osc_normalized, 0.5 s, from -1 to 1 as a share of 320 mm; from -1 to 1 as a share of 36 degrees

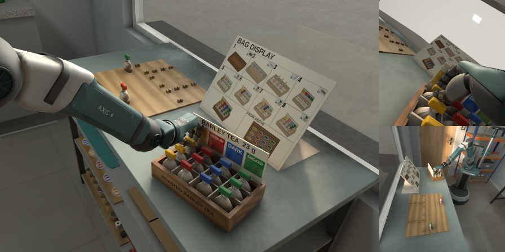R 555 -393 98, 38 -24 -89, 63 -64 44, 8, tips 15 35 124, 21 59 125, 4 58 125. Base. Camera -158 -341 642, 82 -6 -57, -4 -100 5

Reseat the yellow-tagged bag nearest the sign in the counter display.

[-0.003, -0.001, 0.073, 0.000, 0.000, 0.000, 1.00, 0.000, 0.000, 0.000, 0.000, 0.000, 0.000, 0.000, 0.000, 0.000, 0.000, 0.000, 0.000]
